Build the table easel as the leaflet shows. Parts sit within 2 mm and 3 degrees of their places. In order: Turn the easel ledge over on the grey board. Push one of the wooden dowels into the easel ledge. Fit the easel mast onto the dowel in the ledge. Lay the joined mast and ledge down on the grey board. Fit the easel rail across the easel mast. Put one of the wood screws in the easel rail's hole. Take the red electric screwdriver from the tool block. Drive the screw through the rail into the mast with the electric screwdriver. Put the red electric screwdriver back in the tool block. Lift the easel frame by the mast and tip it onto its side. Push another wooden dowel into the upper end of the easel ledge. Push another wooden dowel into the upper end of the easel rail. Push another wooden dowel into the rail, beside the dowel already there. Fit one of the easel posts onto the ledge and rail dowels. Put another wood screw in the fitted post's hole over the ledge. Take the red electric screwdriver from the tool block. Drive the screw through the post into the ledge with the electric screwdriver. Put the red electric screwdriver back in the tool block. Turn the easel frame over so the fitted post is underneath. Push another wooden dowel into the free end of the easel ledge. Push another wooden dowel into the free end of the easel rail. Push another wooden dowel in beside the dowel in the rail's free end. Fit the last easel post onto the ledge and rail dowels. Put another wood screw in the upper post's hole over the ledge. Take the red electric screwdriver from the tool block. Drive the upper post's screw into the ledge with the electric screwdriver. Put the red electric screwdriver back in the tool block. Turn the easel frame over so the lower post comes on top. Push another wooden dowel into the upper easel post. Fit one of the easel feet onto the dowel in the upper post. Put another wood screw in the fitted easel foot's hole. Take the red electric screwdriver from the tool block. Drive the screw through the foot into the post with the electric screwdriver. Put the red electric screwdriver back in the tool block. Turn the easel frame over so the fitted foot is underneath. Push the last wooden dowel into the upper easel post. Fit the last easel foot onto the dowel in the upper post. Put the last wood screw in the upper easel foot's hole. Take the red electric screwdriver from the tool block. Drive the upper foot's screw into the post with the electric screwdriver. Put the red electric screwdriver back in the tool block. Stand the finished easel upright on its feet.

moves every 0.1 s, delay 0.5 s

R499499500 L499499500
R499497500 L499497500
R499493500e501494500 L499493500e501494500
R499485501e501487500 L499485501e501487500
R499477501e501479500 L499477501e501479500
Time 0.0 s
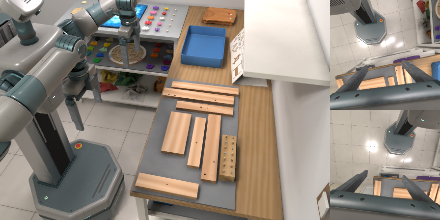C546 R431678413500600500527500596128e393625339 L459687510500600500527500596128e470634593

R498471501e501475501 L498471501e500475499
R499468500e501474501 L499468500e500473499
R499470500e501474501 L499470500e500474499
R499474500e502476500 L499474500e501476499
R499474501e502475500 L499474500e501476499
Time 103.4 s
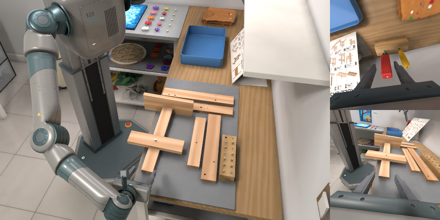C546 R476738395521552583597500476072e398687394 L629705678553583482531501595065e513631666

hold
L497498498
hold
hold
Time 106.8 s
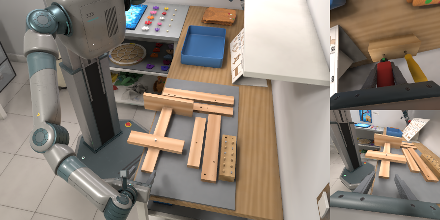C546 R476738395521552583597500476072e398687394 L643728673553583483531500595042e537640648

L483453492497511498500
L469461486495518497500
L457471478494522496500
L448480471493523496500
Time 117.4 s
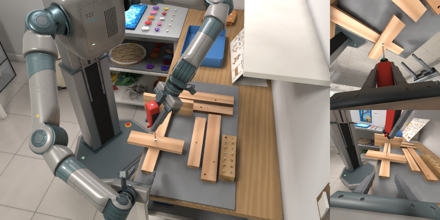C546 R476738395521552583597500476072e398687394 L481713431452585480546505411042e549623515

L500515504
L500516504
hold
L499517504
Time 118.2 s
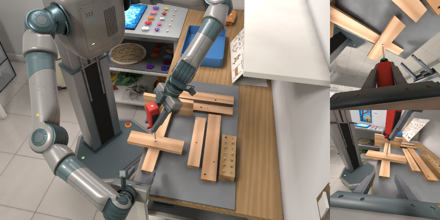C546 R476738395521552583597499476072e398686394 L481715431452585479546504412042e549623515

L498477501
L498469501
L499475502
hold
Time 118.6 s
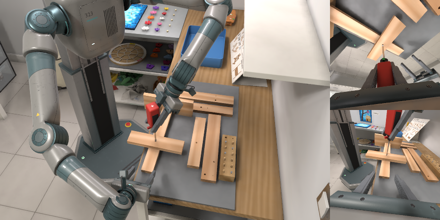C546 R476738395521552583597499476072e398686394 L481715431452585479547505412042e549623515

hold
hold
hold
hold
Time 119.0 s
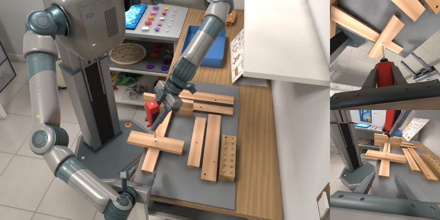C546 R476738394521552583597500476072e397687394 L481709431452585480546505411042e549619516

hold
L500506502
L501513501
L501518502
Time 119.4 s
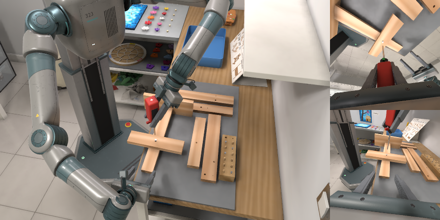C546 R476738395521552583597500476072e398686394 L481707431452585480546505411042e549618516

L501515502
L501509502
hold
hold
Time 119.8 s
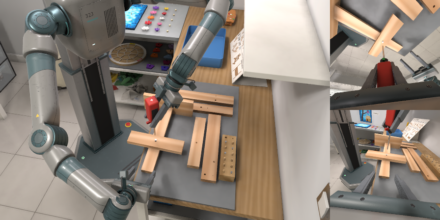C546 R476738395521552583597500476072e398686394 L481708431452585480546505411042e549620516

hold
hold
L500501502
L500504502
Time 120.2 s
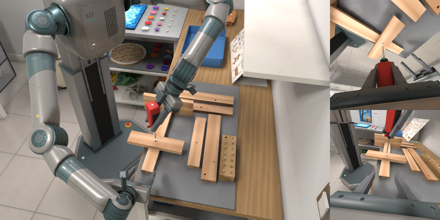C546 R476738395521552583597500476072e398686394 L481713431452585480546505411042e549622515

L500507502
L500507502
L500509502
L500511502500501500500
L500513502
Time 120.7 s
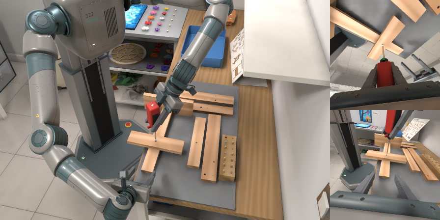C546 R476738395521552583597500476072e398687394 L481714431452585480546505411042e549623515

L500514503
L500516503499501500500
hold
hold
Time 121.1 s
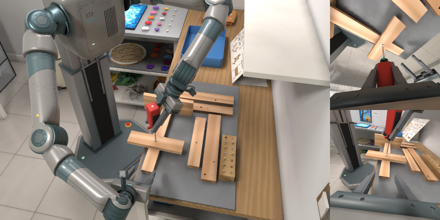C546 R476738395521552583597499476072e398686394 L481715431452585480546505412042e549624515

L499516503
L499516503
hold
hold
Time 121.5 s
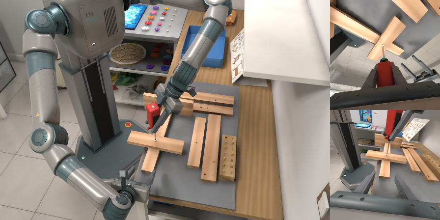C546 R476738395521552583597499476072e398686394 L481715431451585480546506412042e549624515

hold
hold
hold
L499514503
